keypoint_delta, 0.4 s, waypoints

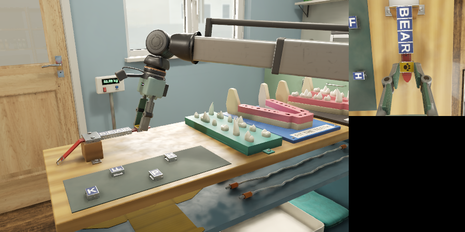R -104 239 742, -30 94 -16, -47 0 88, 29. Base. Camera 306, -1 28 96, 100 4 0

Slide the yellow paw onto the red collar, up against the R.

R486500493486500525513500474 B500500500
